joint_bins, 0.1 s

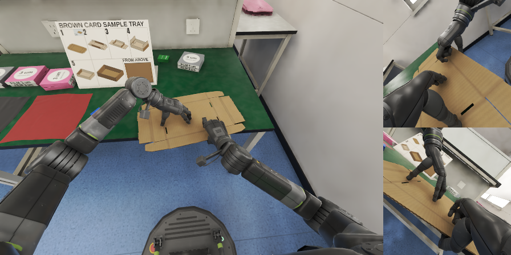R joints 20 35 -43 125 -14 -58 52, 484 -113 8, 49 10 -87, 85 18 50, 19, tips 17 23 106, 17 71 108, 6 44 74, -10 40 66, -21 39 60. L joints 64 20 -54 78 79 -75 -45, 537 16 21, 0 -2 -100, -4 100 -2, 96, tips 15 12 123, 21 -106 124, 4 -107 125, -13 -107 122, -28 -104 102. Torso joints 187. Base. Head -6 46. Camera 150 -9 529, 57 -7 -82, -10 -99 2

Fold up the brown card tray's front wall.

127 127 127 127 127 131 129 51 128 128 128 128 128 128 128 128 128 128 128 128 128 128 128 128 128 128 128 128 128 128 255 128 128 128 128 128 128 128 128 128 128 128 128 128 128 128 128 128 128 128 128 128
